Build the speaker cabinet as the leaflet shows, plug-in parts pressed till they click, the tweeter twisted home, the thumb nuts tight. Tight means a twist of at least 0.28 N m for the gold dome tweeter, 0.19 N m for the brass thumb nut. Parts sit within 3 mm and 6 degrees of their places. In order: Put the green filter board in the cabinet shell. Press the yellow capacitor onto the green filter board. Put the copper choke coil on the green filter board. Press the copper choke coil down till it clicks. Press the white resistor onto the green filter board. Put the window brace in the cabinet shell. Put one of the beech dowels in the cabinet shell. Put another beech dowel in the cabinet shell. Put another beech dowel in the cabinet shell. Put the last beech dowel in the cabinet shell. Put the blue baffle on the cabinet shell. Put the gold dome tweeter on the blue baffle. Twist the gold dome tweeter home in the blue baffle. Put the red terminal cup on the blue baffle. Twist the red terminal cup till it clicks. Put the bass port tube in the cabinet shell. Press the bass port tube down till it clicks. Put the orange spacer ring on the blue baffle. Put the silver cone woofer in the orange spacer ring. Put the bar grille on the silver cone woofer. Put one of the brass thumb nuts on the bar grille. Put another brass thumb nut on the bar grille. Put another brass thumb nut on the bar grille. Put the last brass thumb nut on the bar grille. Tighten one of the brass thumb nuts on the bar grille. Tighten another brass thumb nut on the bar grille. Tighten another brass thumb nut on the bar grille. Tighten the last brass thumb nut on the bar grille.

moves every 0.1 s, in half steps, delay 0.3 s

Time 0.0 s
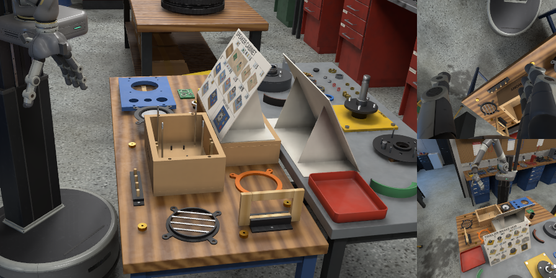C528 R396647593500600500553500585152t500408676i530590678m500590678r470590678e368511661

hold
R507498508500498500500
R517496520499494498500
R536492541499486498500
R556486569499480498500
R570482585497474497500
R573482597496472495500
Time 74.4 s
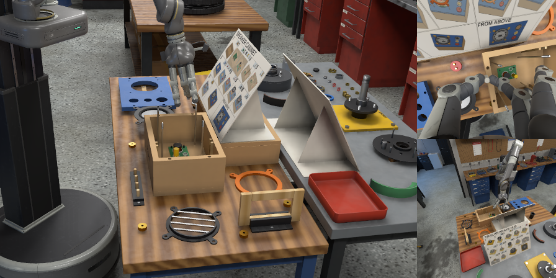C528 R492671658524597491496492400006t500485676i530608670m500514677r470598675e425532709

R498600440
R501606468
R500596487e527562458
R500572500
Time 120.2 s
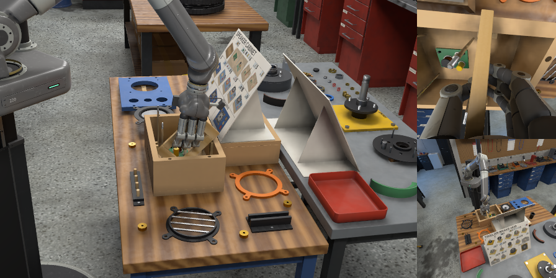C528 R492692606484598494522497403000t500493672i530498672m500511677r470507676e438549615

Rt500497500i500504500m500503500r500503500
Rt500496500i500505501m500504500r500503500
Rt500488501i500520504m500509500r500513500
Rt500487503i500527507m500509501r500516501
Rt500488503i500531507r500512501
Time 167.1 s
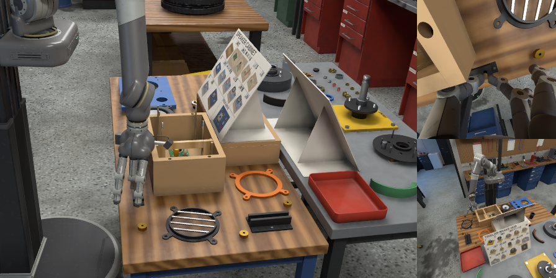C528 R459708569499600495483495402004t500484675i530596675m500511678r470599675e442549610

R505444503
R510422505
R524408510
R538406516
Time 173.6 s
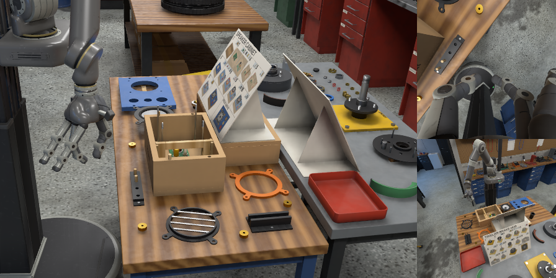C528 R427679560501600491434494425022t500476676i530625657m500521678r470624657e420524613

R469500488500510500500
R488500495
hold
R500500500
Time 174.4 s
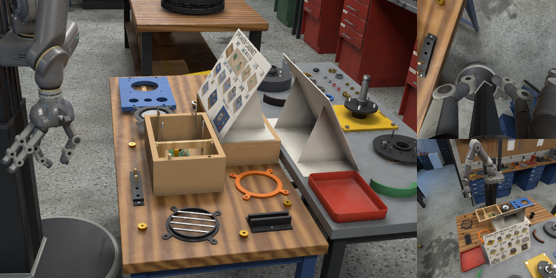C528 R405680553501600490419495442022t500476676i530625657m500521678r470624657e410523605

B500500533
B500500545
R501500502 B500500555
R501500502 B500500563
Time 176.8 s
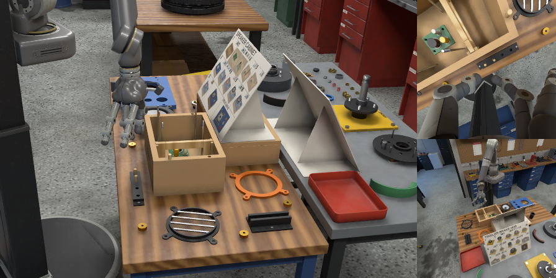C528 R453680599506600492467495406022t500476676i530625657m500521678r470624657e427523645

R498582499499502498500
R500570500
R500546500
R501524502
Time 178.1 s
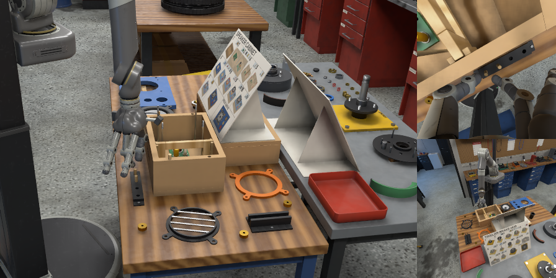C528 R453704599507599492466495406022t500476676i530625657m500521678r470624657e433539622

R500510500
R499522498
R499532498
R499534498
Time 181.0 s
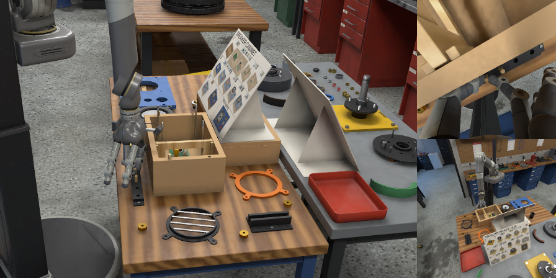C528 R453713599507599492466495406004t500485675i530618663m500513678r470617663e433546613

R500492500i500492505r500492505
R500496500i500492505r500492505
Ri500492504r500492504
hold
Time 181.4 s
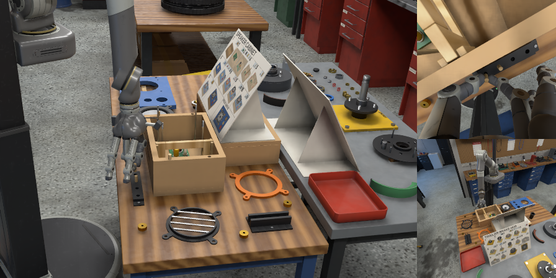C528 R453708599507599492466495406004t500485675i530608670m500513678r470607670e433542617

hold
Ri500496502r500496501
R500498500
hold
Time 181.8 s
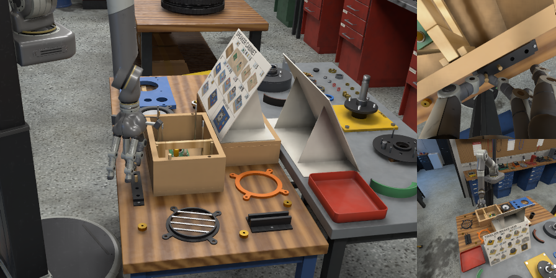C528 R453708599507599492466495406004t500485675i530600674m500513678r470599675e433542618

hold
hold
R500486500
R500466500
R504434501
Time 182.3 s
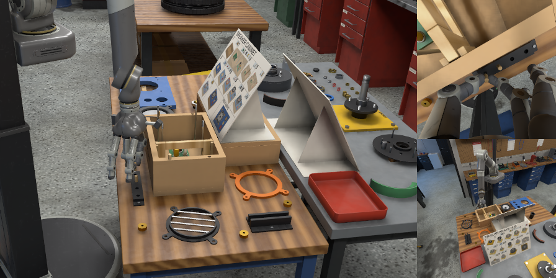C528 R453707599507599492466495406004t500485675i530595676m500513678r470594676e433542618

R512410498
R536402493e498448611
R560408486501498502500e500468598
R587434478e521500577
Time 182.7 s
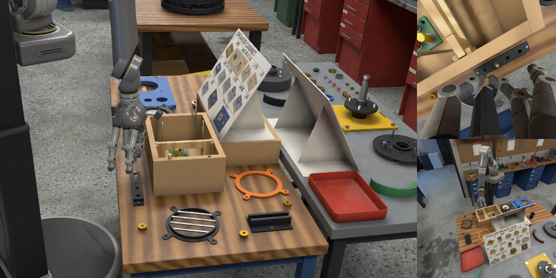C528 R453697598507599492466495406004t500485675i530595676m500513678r470594676e433535626

R609462473499500502500e541528552
R620486470
R620498470
R617502471498498501500
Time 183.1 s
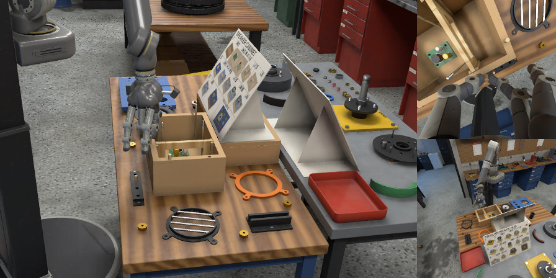C528 R468680595507599492466495406004t500485675i530595676m500513678r470594676e433528646

R611504473
R597506477
R577506479
R550504487
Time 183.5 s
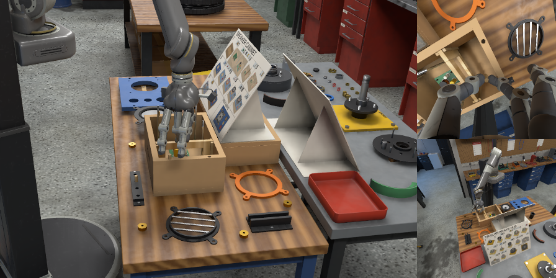C528 R495679588505600492467494406004t500485675i530595676m500512678r470594676e445541651

R527502494
R511500497
R505502496
hold
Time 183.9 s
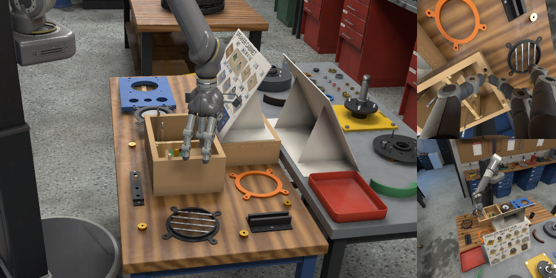C528 R510680585505600491467493406004t500485675i530595676m500512678r470594676e452552649

hold
hold
hold
hold
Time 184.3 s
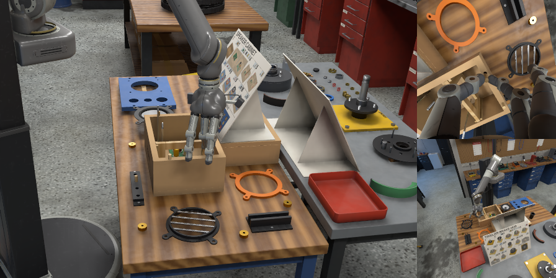C528 R511681584505599491467493406004t500485675i530595676m500512678r470594676e452554649

R501508502498500501500
R502516501
R502516501
R500512500
R498506501
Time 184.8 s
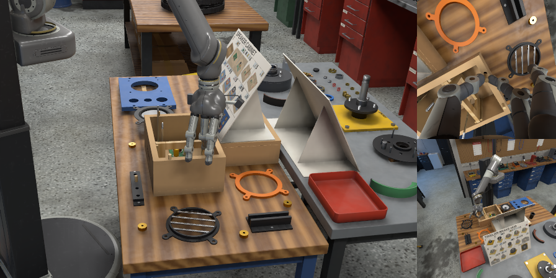C528 R511682585505599490467493406004t500485675i530595676m500512678r470594676e452554649

R498504501
hold
hold
hold
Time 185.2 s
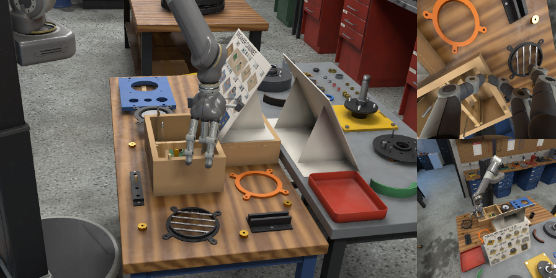C528 R511684585505599490467493406004t500485675i530595676m500513678r470594676e453556649

hold
hold
R500506500
R500512500
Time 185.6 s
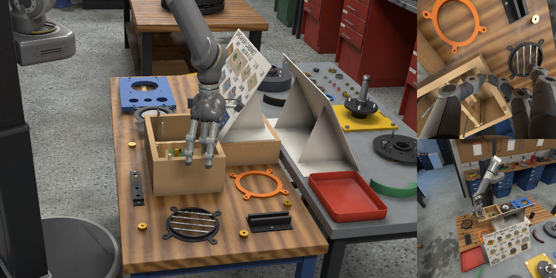C528 R511684585505599490467493406004t500485675i530595676m500513678r470594676e453556649

hold
R500502500
hold
hold
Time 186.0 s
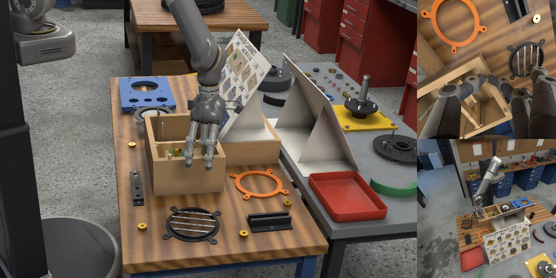C528 R511686585505599490467493406004t500485675i530595676m500512678r470594676e454557648

Rt500505498m500492497
R500498500t500499500m500499500
Rt500498500m500501500
R500496500t500497500m500503500
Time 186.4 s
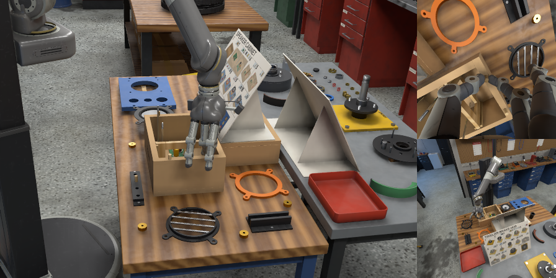C528 R511686585505599490467493406004t500485675i530595676m500513678r470594676e454557648

R501486502t500497500m500504500
R501474502t500497500i500502499m500504500r500502499
R498474501t500497500i500511494r500511495
R498480501i500517491m500502500r500520489
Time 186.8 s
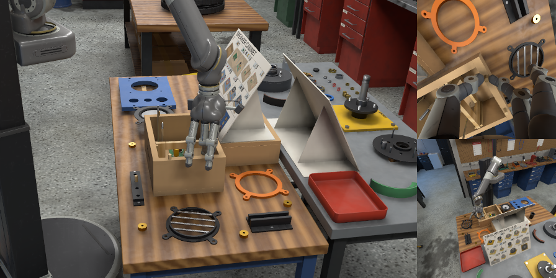C528 R511686585505599490467493406009t500483676i530595676m500514678r470594676e454557648

R500486500i500522486
Rt500499500i500516489m500501500r500515490
R500498500i500512491r500511492
Ri500508494r500509493
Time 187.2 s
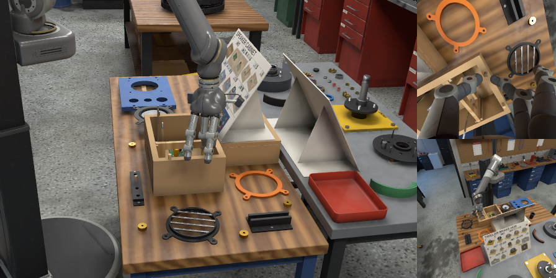C528 R511680585505599490467493406015t500479676i530604672m500518678r470604672e452553650

Rr500507495
Ri500502498r500505496
Ri500502498
Ri500503497
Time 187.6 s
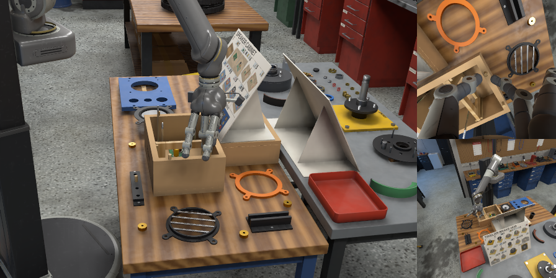C528 R511680585505599490467493406017t500479676i530623658m500519678r470621660e452553650

Rr500502498
hold
R498498501t500498500m500503500
R484496501500498500500
R461496503t500498500m500502500
R426494506502498499500
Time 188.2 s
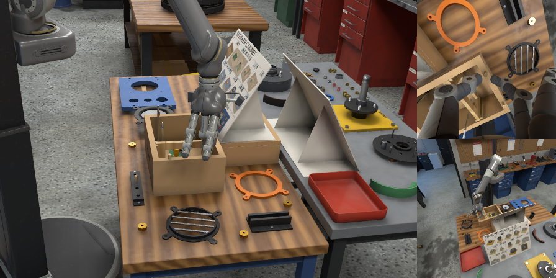C528 R511680585505599490467493406017t500479676i530622659m500519678r470623659e452553650

R398492508502496499500
R380496509502496499500
R372502512502496499500
R372514512500494500500
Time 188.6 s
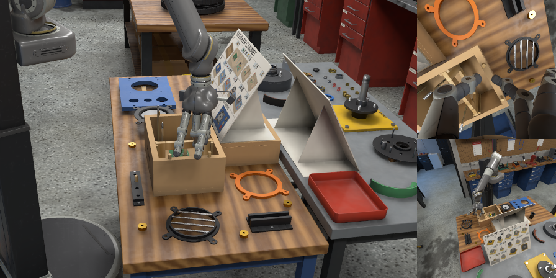C528 R502679585506599491469493405021t500477676i530622659m500521678r470623659e449547650

R378528510501496502500
R394554509502496501500
R416576507
R447586504
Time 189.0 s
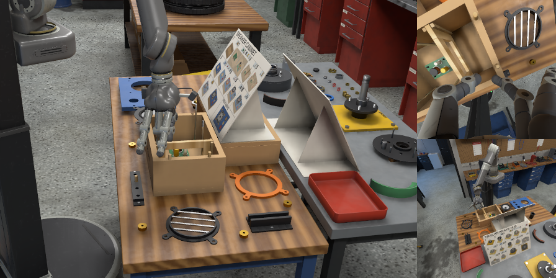C528 R475680587507599491472494404022t500477676i530622659m500521678r470623659e437533645

R475582501
R492560500
R496534501
R498516501
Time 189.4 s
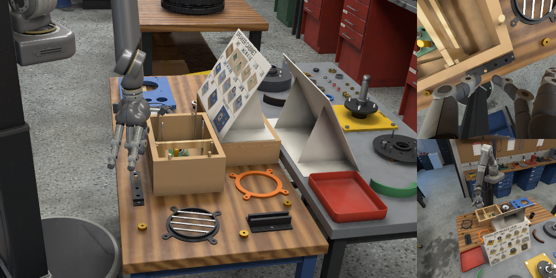C528 R456695589507599493474495404022t500477676i530622659m500521678r470623659e433535628

R500506500
R500502500
R500502500
hold
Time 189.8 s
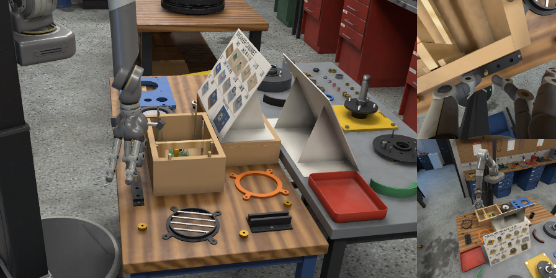C528 R455704589507599493474495404022t500477676i530622659m500521678r470623659e434541620

R500500500500498500500
hold
hold
R500510500
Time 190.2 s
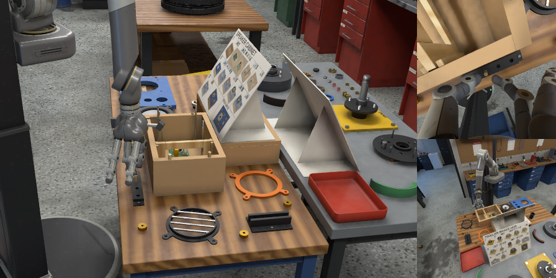C528 R455705589507599493474495404022t500477676i530622659m500521678r470623659e434541620

R500522500
R499530498
R499532498
R499526502
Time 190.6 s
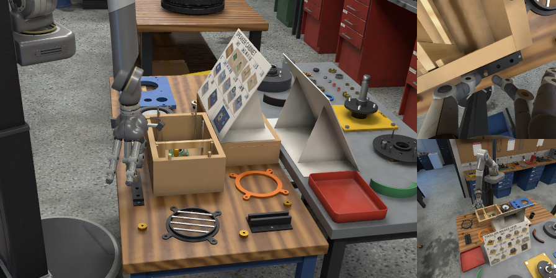C528 R455705589507599493475495403022t500477676i530622659m500521678r470623659e434542619

R500514500
R500506500
R500502500
hold
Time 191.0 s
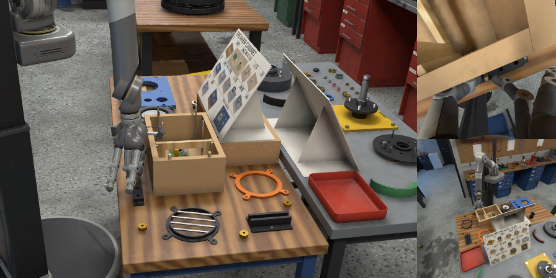C528 R455712589507600493475495403022t500477676i530622659m500521678r470623659e435547614

R500500500
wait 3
Rt500505500i500503497m500495500r500502498
hold
Rm500495500
Rt500505500i500503497m500495500
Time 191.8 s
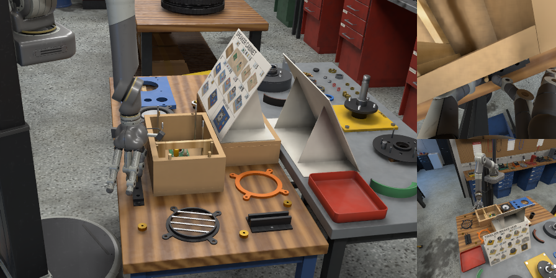C528 R455713589507599493475495403022t500477676i530622659m500521678r470623659e435548613

Rt500505500m500495500
Rt500505500m500495500
Rt500502500m500498500
Rt500503498i500503498m500493497r500501499
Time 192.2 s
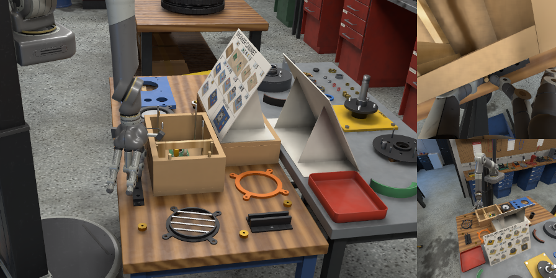C528 R455713589507599493475495403011t500482676i530621660m500516678r470622659e435548613

Rt500507497i500499501m500486494r500498502
Rt500511495i500494504m500482491r500494505
R500494500i500492506m500483492r500492507
R500484500i500492506r500491507
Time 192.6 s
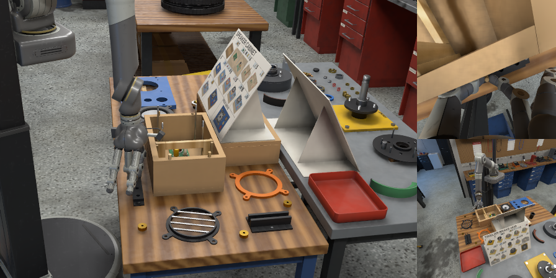C528 R455713589507599493475495403007t500484676i530621660m500514679r470622659e435548613

R500478500t500511496i500492505m500483493r500493505
R500478500i500492505r500495504
R500484500i500492505
R500490500i500492505
